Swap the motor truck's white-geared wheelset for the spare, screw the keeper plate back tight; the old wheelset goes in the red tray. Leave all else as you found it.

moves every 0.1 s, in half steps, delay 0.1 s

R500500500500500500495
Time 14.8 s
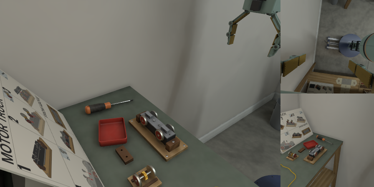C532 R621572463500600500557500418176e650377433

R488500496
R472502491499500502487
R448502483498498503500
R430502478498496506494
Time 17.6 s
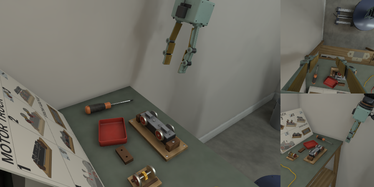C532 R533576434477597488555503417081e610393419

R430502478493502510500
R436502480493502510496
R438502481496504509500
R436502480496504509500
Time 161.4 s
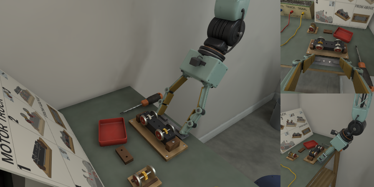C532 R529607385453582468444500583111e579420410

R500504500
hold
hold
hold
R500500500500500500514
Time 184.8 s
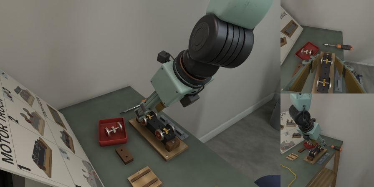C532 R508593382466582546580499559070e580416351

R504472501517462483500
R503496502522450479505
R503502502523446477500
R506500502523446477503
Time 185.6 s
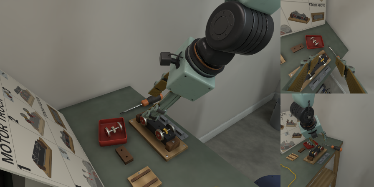C532 R510587382459580544518459590078e586409352

R503498502522448479500
R504500501524448480500
R506500502525448481500
R504500501526448479505
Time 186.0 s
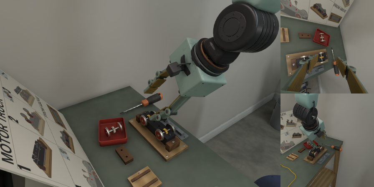C532 R511587382455579541476444580083e586409354

R506500502526448479500
R503500502525448481500
R503500502525448481500
R506500502524448480504
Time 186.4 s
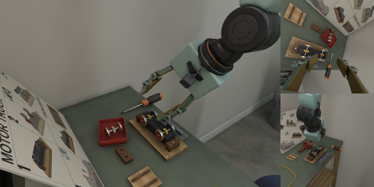C532 R512587383450578538441437551088e587408355

R506500499524448480500
R504500501525448481503
R504500501527448482500
R506500502527448482503
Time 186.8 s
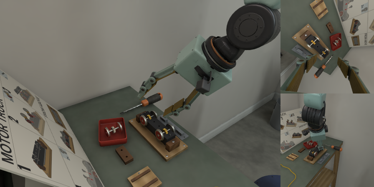C532 R513587382448578533419442510095e587407359

R506500502527448485500
R504500501527448485503
R504500501527448485500
R504500501527448485500
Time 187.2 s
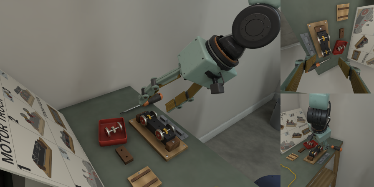C532 R514587383445578529418454466101e588406361

R504500501526448487500
R504500501526446487505
R506500502527446485500
R506500502528448488500
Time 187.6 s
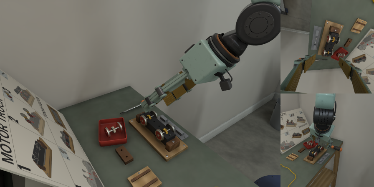C532 R516587383443579522436474428106e588405365

R504500501528448491500
R504498501528448491505
R504500501528446491500
R506500502527446492503
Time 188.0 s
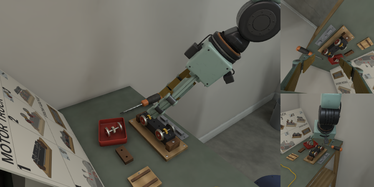C532 R517587383441579517468497405111e589404369

R506502502529446493500
R504500501529446493503
R504500501527446492500
R506500502527448492500
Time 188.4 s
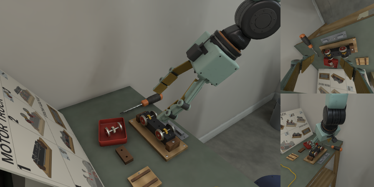C532 R518587383440579510509520402117e589404374

R506500502529448493500
R504500501529446496504
R504500501530446499500
R506500499529446501500
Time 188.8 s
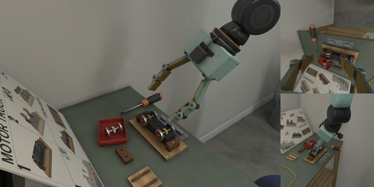C532 R519587384440580504547539421121e590403379

R506500502527446499500
R508500503527446499503
R504500501529446501500
R504500501529446501500
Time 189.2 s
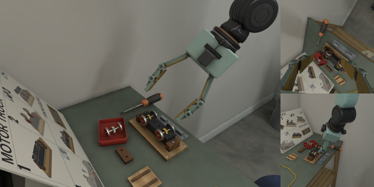C532 R520587384440580497572553456124e590403384

R506500502529446501500
R504500501529446501500
R504500501528446502500
R506498502527446507500
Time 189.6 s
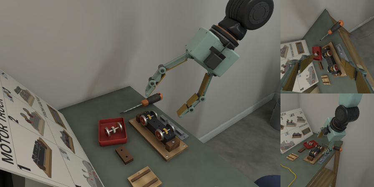C532 R521587384442581492581558501124e591402388

R506500502526446508500
R506500499527446507500
R504500501527446507500
R504500501529446508500
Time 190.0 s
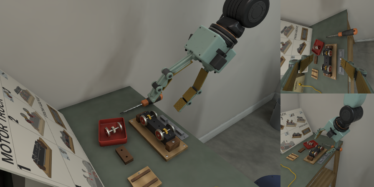C532 R522587384443580485569557545124e592403393

R506502502529446508500
R507500500526446508500
R504500501526446508500
R503500502526446511500
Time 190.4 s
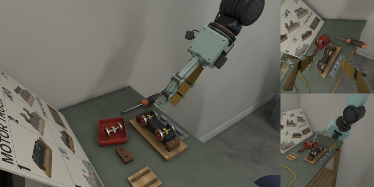C532 R524587384445581479539547579124e592403397

R504500501526446511500
R506500502525446513500
R506500499525446513500
R506500502525448513500
